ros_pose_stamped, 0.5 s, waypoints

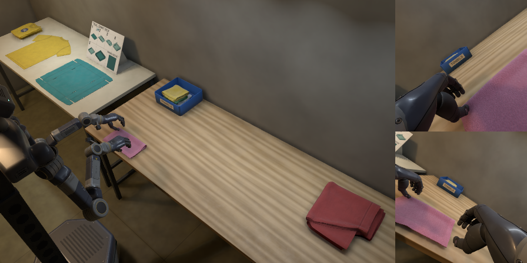R 492 -124 917, 37 12 -92, 93 0 38, 27, tips 15 26 124, 21 68 125, 4 68 125, -13 68 122, -27 70 109. L 632 106 834, 35 -18 -92, -91 19 -38, 26, tips 15 -26 124, 21 -67 125, 4 -67 125, -13 -67 122, -28 -70 110. Base. Camera -145 -1403 2305, 50 52 -69, 68 -73 -6
right_pose: {position: {x: 0.4918, y: -0.1243, z: 0.9174}, orientation: {x: 0.683, y: 0.702, z: 0.177, w: 0.094}}
right_gripper: {position: 0.0267}
right_thumb: {thumb_x: 0.0147, thumb_y: 0.0259, thumb_z: 0.1243}
right_index: {index_x: 0.0209, index_y: 0.0675, index_z: 0.1251}
right_middle: {middle_x: 0.0042, middle_y: 0.0677, middle_z: 0.1251}
right_ring: {ring_x: -0.0130, ring_y: 0.0682, ring_z: 0.1220}
right_little: {little_x: -0.0273, little_y: 0.0699, little_z: 0.1089}
left_pose: {position: {x: 0.6324, y: 0.1062, z: 0.8343}, orientation: {x: -0.609, y: 0.768, z: -0.180, w: 0.083}}
left_gripper: {position: 0.0262}
left_thumb: {thumb_x: 0.0152, thumb_y: -0.0263, thumb_z: 0.1241}
left_index: {index_x: 0.0206, index_y: -0.0675, index_z: 0.1254}
left_middle: {middle_x: 0.0040, middle_y: -0.0675, middle_z: 0.1254}
left_ring: {ring_x: -0.0128, ring_y: -0.0674, ring_z: 0.1217}
left_little: {little_x: -0.0275, little_y: -0.0703, little_z: 0.1097}
base: {forward: 0.0000, left: 0.0000, turn_left: 0.000}

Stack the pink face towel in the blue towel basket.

right_pose: {position: {x: 0.4918, y: -0.1244, z: 0.9173}, orientation: {x: 0.683, y: 0.702, z: 0.177, w: 0.094}}
right_gripper: {position: 0.0266}
right_thumb: {thumb_x: 0.0147, thumb_y: 0.0260, thumb_z: 0.1243}
right_index: {index_x: 0.0209, index_y: 0.0680, index_z: 0.1252}
right_middle: {middle_x: 0.0041, middle_y: 0.0684, middle_z: 0.1251}
right_ring: {ring_x: -0.0130, ring_y: 0.0682, ring_z: 0.1219}
right_little: {little_x: -0.0272, little_y: 0.0694, little_z: 0.1089}
left_pose: {position: {x: 0.6495, y: 0.1070, z: 0.8340}, orientation: {x: -0.610, y: 0.767, z: -0.181, w: 0.083}}
left_gripper: {position: 0.0261}
left_thumb: {thumb_x: 0.0152, thumb_y: -0.0255, thumb_z: 0.1242}
left_index: {index_x: 0.0206, index_y: -0.0675, index_z: 0.1249}
left_middle: {middle_x: 0.0039, middle_y: -0.0683, middle_z: 0.1250}
left_ring: {ring_x: -0.0128, ring_y: -0.0675, ring_z: 0.1217}
left_little: {little_x: -0.0275, little_y: -0.0704, little_z: 0.1097}
base: {forward: -0.0001, left: 0.0000, turn_left: 0.000}
